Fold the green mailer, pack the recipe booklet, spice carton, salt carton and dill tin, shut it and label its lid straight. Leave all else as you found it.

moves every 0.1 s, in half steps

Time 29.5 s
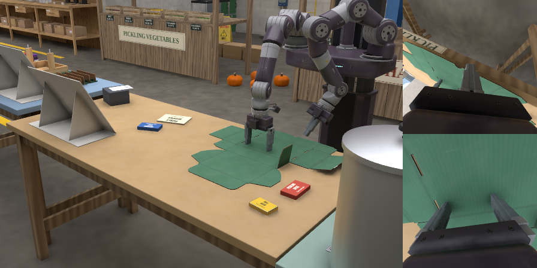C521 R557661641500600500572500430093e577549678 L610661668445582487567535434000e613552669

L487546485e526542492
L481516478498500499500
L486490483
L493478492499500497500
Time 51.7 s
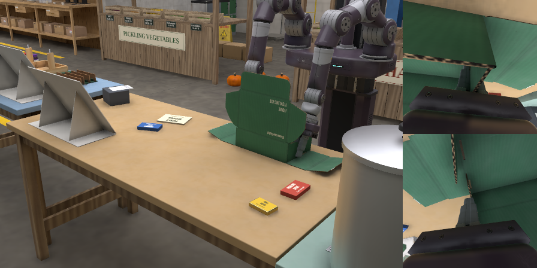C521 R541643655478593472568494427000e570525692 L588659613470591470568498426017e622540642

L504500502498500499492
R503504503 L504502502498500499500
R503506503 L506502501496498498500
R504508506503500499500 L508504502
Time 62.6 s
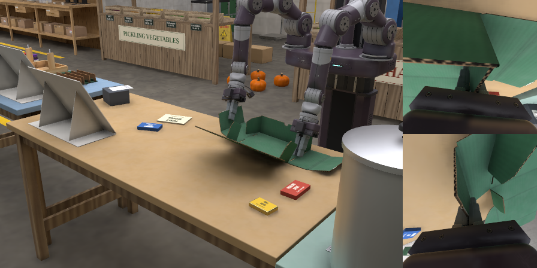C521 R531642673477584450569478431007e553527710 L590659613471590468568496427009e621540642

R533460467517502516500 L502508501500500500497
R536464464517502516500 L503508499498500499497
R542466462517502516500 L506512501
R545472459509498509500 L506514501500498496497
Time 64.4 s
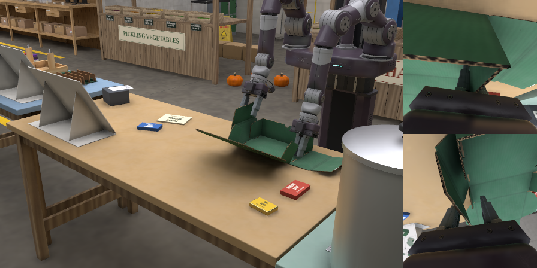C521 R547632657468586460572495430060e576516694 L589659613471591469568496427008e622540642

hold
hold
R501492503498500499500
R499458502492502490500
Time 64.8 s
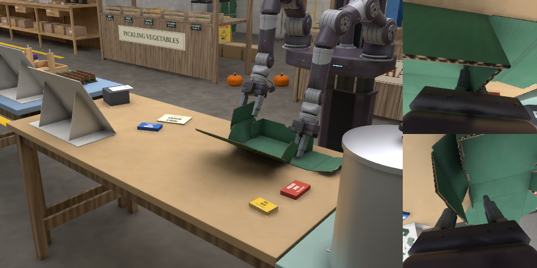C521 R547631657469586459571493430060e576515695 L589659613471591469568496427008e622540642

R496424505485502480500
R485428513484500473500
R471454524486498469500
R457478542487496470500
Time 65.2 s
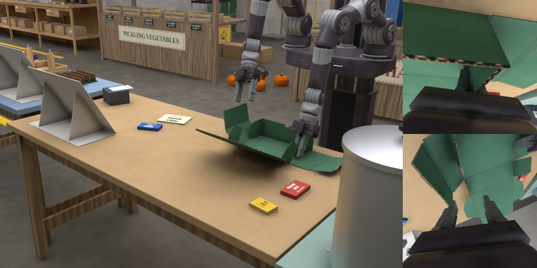C521 R542618661486585450568471432060e571505705 L589659613471591469568496427008e621540642

R445494556489496475500
R438506568489498482500
R431518574489500486500
R431534574492500490500
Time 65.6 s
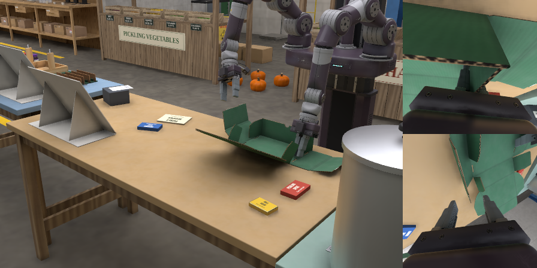C521 R528621675498582443564457436060e555508718 L589659613471591469568496427008e622540642

R432550570494500495500
R447576557
R465600537
R497608505 L504506500498498499500
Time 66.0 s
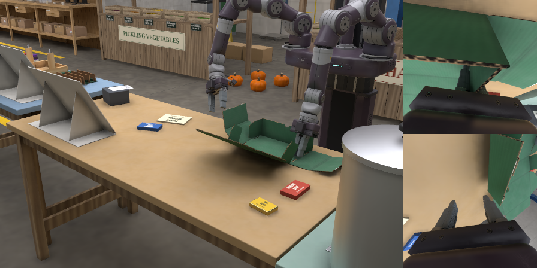C521 R518639685500580441563454438060e543525727 L589659613472591469568496427008e622540642

R526602477500502500500
R549574452498502499500
R561542440
R560504442
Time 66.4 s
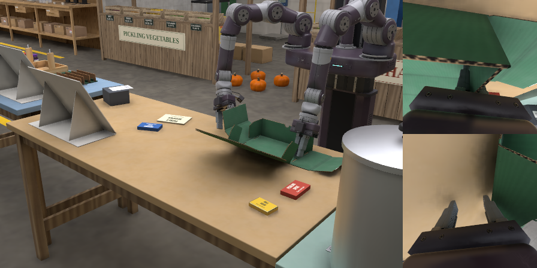C521 R528653675501580440562452438060e542539719 L589659613472591469568496427009e621540642

R554474450
R547456456
R544450457
R546458453504498502500
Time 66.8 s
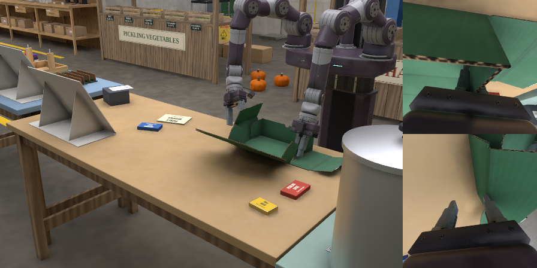C521 R538644666500580440562454437060e549531710 L589659613472591469568496427009e621540642

R549470450505498504500
R549482450510500511500
R550492455515498516500
R496500505500500500500 L502500496500500500500
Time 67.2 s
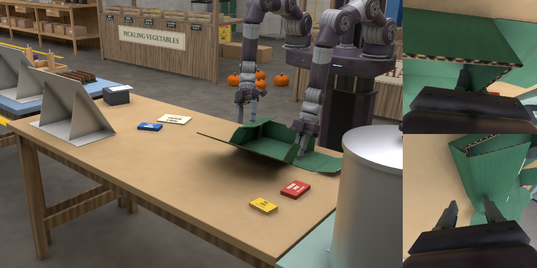C521 R546640657494584446566463435060e561524699 L590659614472591469568496427010e622540642

L502498496
hold
hold
hold
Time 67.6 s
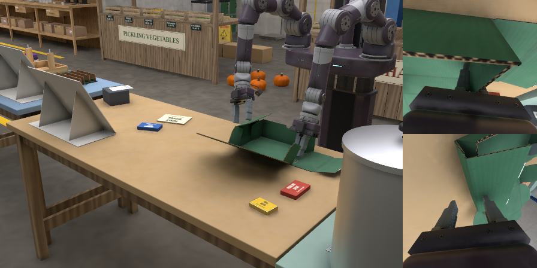C521 R542640660496582443564459436060e557525703 L590659613471591470568497426009e622540641

hold
R503502503500500500500
R501502503
hold
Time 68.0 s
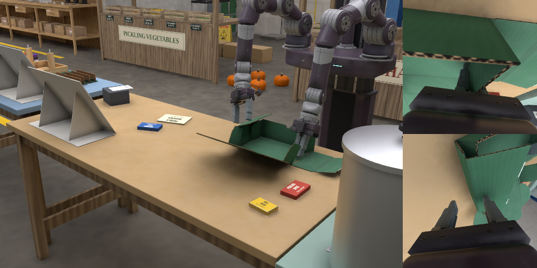C521 R542640660496582443564458435060e557525703 L590659613471591470568497426009e622539642

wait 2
Re519506511
hold
R501500503503502503460 L502500501498498499537
R495496506511506509460
R491492509517508516460
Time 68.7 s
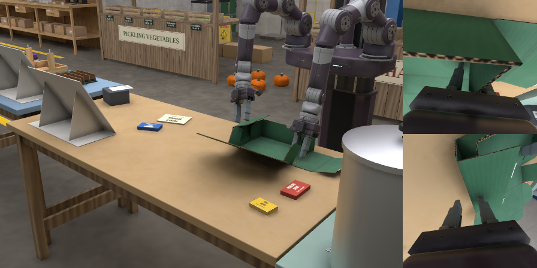C521 R542640660492584446564462433025e558524702 L590659613471591469568496427045e622540642

R491492509518508519475
R491490509519510520500
R491490509519510520500
R490488508519510520500
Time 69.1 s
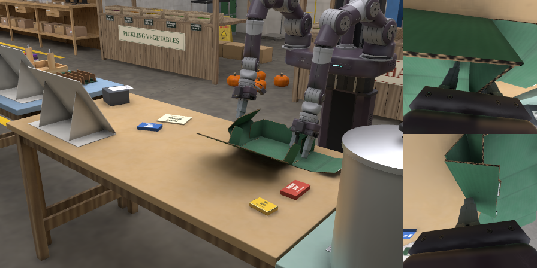C521 R539638663477588458563481425000e565520699 L590659613472591469568496427046e622539642

R484482510519506515500
R471464511516498509500
R457456511512494503500
R462460500503490497500
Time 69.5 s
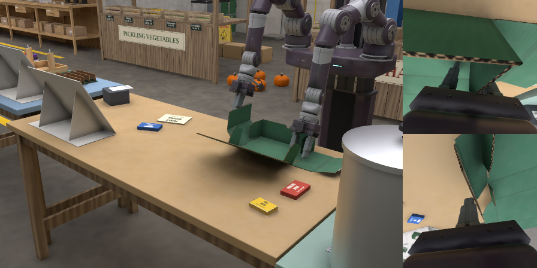C521 R533632665470590468564494423000e568515700 L590659613472591469568496427046e622539642

R474466486497488492500e485484519
R476470480493488490500
R475470482493488490500
R478476466497488492500e481498498 L503500497499498502500
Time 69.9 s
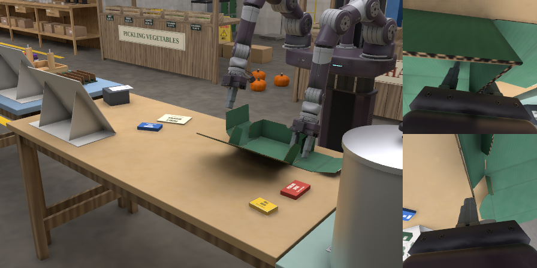C521 R528625661479590463570487430000e563511703 L590659613472591469568496427046e622539642

R477482434504492495500e499518478 L509498491499494502500
R476492408512496499500e509540456 L515500487499490502500
R477502392516498503500e514560440 L515500487499490502500
R477516384519500507500e559674483 L511504490497492501500
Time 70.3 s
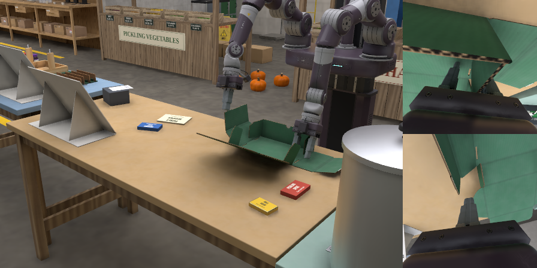C521 R524624646484593466573488433000e564517697 L592658611473591467572496431046e623539641

R480536385516502509500e556696479 L507508494
R501558406e552696482 L504510502
R519588416e552704482 L503508503500500500500
R522606413512496508500e554718479
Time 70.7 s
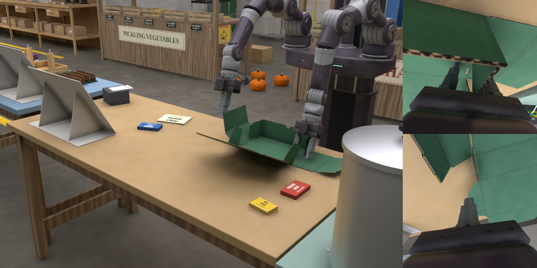C521 R521624639483593468572490431000e565522694 L592659610474590466574496433046e622540640

R523610412e554720479
Re554720479
R523610412e554720479
Re554720479
Re554720479
Re554720479
Re554720479
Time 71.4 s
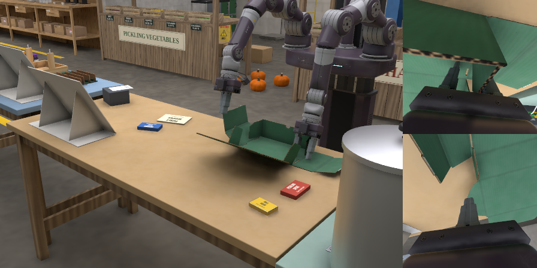C521 R521625639482593468572490431000e565522694 L592659610474591466574496433046e623540640

R502498501500500500500 L502498501500500500500
hold
hold
hold
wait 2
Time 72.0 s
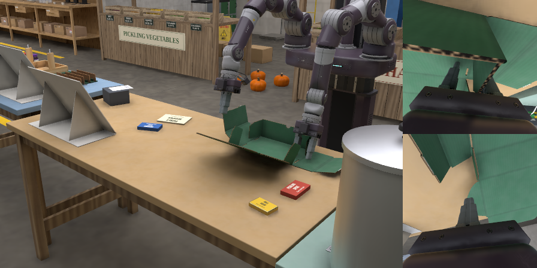C521 R521625639483593468572490431000e565522694 L592659610474591467574496433046e623540640

R502498496497500501500 L500500500
R503496488495498502500
R505494480493496501500
R504492473490496502500
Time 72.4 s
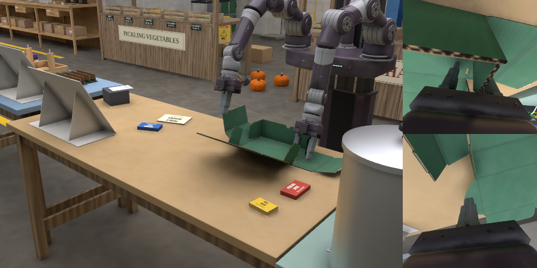C521 R521624636482592465573488433000e565522694 L592659610474591467574496433046e623540640

R502490466487496505500
R501488461483494508500
R498486457482496511500
R489482457483498514500
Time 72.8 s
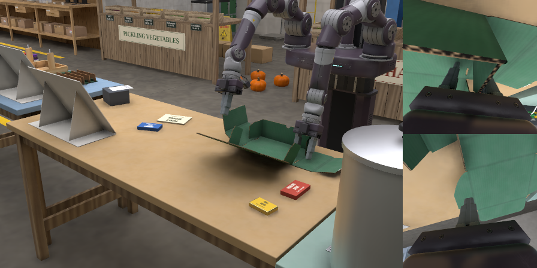C521 R521622628479586454576485437000e566524692 L592659610474591467574496433046e623540640

R483480461485500517500
R476482467487502518500
R469484477491506520500
R464488488495510520500
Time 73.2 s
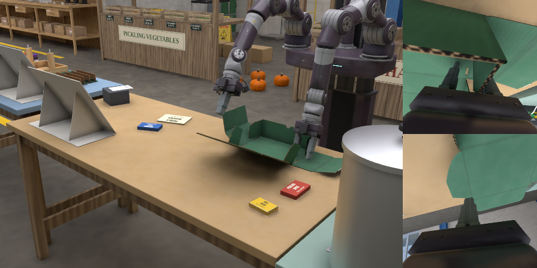C521 R516619621467579448576489436000e568527691 L592659610474591467574496433046e623540640

R463496498501512518500
R470502508506514516500
R479512517512514512500e499508484
R489520524517512506500
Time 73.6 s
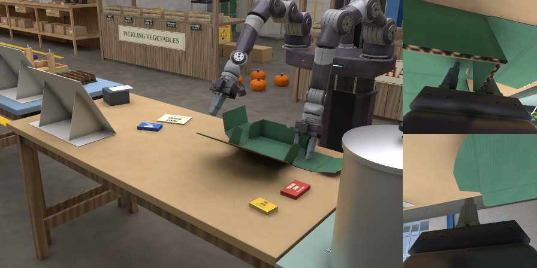C521 R509619621454576453571500430000e567528688 L592659610474591467574496433046e623540640

R500528529521510498500
R509532528521508492500
R520532524518504489500
R528532520516500483500
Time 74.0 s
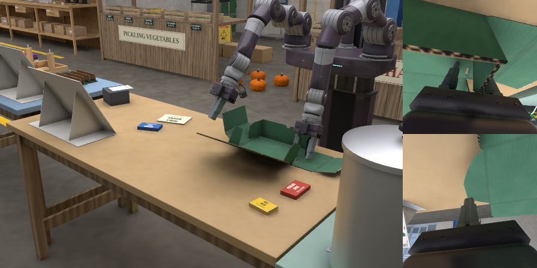C521 R510626626455583468567507426000e567531686 L592659610474591467574496433046e623540640

R533528515513498482500
R538528509509496480500
R539522502505494480500
R538516498504492482500
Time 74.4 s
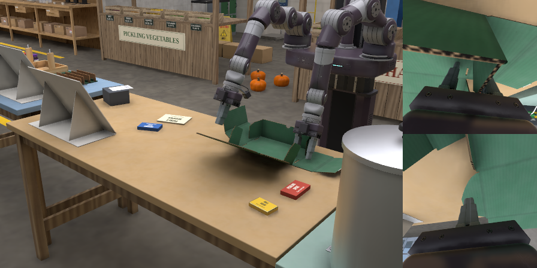C521 R517632628469591473570503429000e567534686 L592659610474591467574496433046e623540640

R533512495501492483500
R527508495500494487500
R519504498500496491500
R512502499
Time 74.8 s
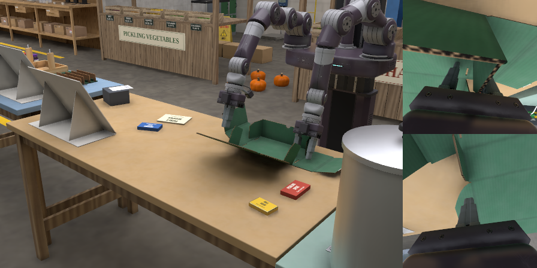C521 R523634627479594473573497432000e567535685 L592659610474591467574496433046e623540640

hold
hold
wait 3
R501496503
hold
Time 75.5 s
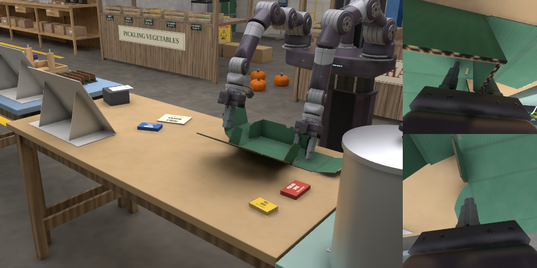C521 R523634627479594473573496432000e567535685 L592659610474591467574496433046e623540640

hold
R503502503
R510518511 L502502501
R517532521
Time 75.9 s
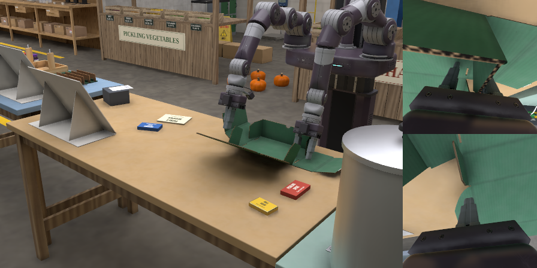C521 R524637629479594473573496432000e567536685 L592659610474591467574496433046e623540640

R524528529 L503506503499500502500
R531514534
R535500538
R541492545501500498500
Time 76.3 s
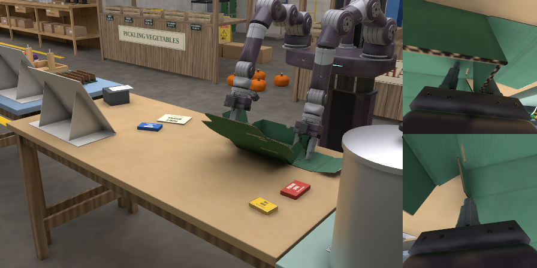C521 R531640636479594472573496432000e568532686 L592659610474591467574497433046e623540640

R543494546
R544504547
R542514543
R534520536 L504506502497502501500
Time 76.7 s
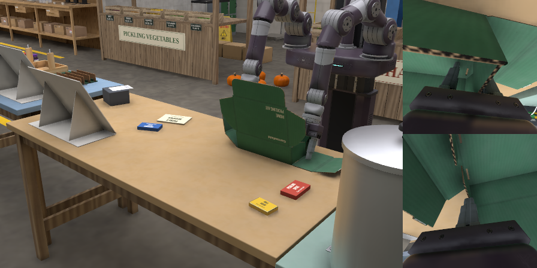C521 R539640645480594472573495432000e570525687 L592659610474591467574497432046e623540640

R520518523
R511514509
R505512504500500500500
R503514503
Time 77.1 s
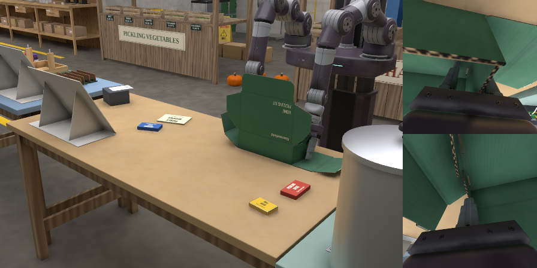C521 R541642647479593471573495432000e570525687 L592659610473590467573497432046e623540640

hold
hold
hold
L503506503500500500460
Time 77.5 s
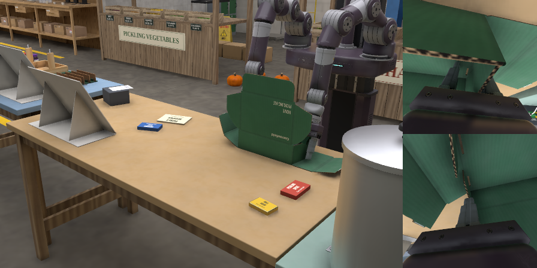C521 R541642647480594471573495432000e570525687 L592659610473590467573497432046e623540640

L503506503500500500460
L504508502497500501465
R501512503 L505508503497500501500
hold
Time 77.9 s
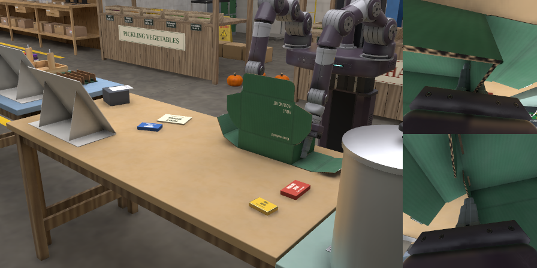C521 R541642647480594471573495432000e570525687 L592659610473591468573498432007e623540640

hold
hold
hold
L502508505497498501500
L500508509501498503500
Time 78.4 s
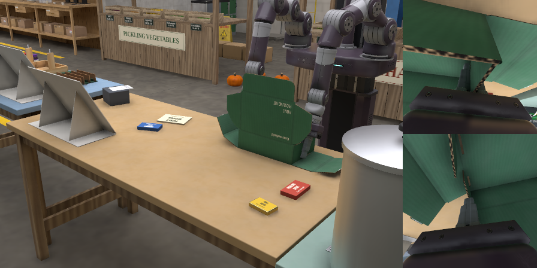C521 R541642647480594471573495432000e570525687 L592659610472591468573499432006e623540640

hold
hold
hold
R501508503 L502504505497500501500
R501506503 L503502503
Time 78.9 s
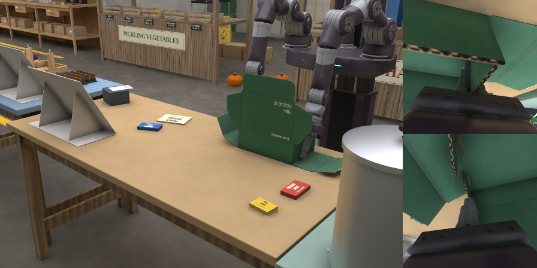C521 R541642647480594471573495432000e570525687 L592659610471591469573500432006e624540640

R501504503 L502500501
L502498501
hold
L501496503
hold
